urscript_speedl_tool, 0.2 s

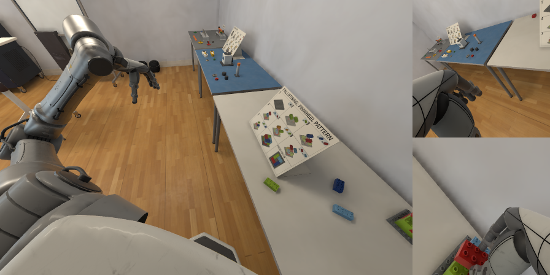R 802 573 110, -1 100 0, 86 0 50, 13, tips 15 31 134, 17 72 135, 7 49 68, -11 47 60. L -241 301 510, 0 100 0, -40 0 -91, 104, tips 9 10 133, 25 -112 135, 7 -113 135, -11 -113 131. Base. Camera 667, 0 75 67, 100 0 0

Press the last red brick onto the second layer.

speedl(in_tool([-0.160, 0.133, 0.004, -0.01, 0.03, 0.64]), a=5) # right
rq_move(255) # right
set_thumb([0.000, 0.000, 0.000]) # right
set_index([0.000, 0.000, 0.000]) # right
set_middle([0.000, 0.000, 0.000]) # right
set_ring([0.000, 0.000, 0.000]) # right
speedl(in_tool([0.000, 0.000, 0.000, 0.00, 0.00, 0.00]), a=5) # left
rq_move(0) # left
set_thumb([0.000, 0.000, 0.000]) # left
set_index([0.000, 0.000, 0.000]) # left
set_middle([0.000, 0.000, 0.000]) # left
set_ring([0.000, 0.000, 0.000]) # left
set_base([0.000, 0.000, 0.00])
